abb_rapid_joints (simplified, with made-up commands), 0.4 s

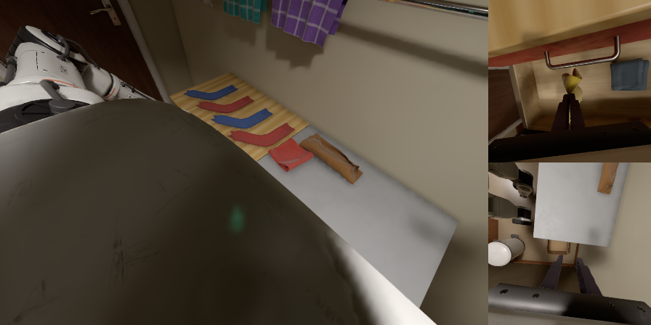R joints 108 59 -89 108 98 -98 -40, 452 -284 1032, 14 0 -99, 99 -1 14, 34. L joints 63 92 -119 85 72 -32 10, 221 677 658, 3 26 -97, 0 -97 -26, 4. Torso joints 340. Base. Head 50 55. Camera 116 55 1297, 37 44 -82, 77 -64 0
T_ROB_R: MoveAbsJ [107.5,59.2,-88.5,108.3,97.8,-97.7,-39.6], v10, fine, tool0;
T_ROB_R: g_MoveTo 34.2;
T_ROB_L: MoveAbsJ [62.6,92.4,-118.9,84.6,72.3,-31.9,9.8], v10, fine, tool0;
T_ROB_L: g_MoveTo 4.3;
Set_torso [339.5];
Set_base [0.0,0.0,0.0];
Set_head [49.9,55.1];

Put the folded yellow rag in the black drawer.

T_ROB_L: MoveAbsJ [57.6,85.2,-122.3,76.4,70.3,-22.6,16.6], v150, fine, tool0;
T_ROB_L: g_MoveTo 6.6;
Set_head [49.9,55.0];
